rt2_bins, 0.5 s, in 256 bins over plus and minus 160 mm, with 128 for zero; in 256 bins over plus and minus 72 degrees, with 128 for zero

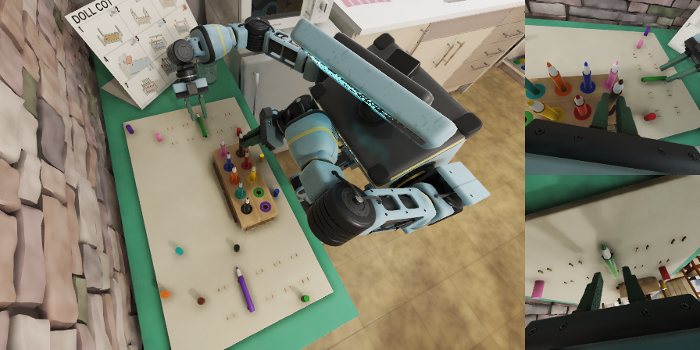R 552 -343 48, -1 64 -77, -100 -1 1, 33. L 459 -134 119, 72 -27 -64, -34 -94 1, 13. Base. Camera 640 279 719, -27 -41 -87, -91 39 10

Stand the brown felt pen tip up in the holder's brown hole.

0 128 131 119 128 128 128 178 128 128 119 128 128 128 255 128 128 128
